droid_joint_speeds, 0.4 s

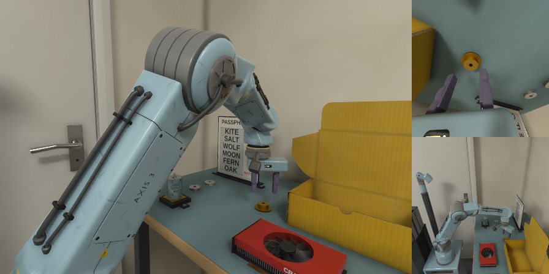R joints 29 27 43 90 -43 83 -48, 565 7 912, 0 1 -100, -66 75 0, 45. Torso joints 319. Base. Camera 74 -295 1125, 69 71 -12, 72 -69 1

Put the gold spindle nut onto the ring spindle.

[-0.02, 0.07, -0.03, 0.07, 0.01, -0.16, 0.09, 0.37, 0.000, 0.000, 0.000, 0.000]
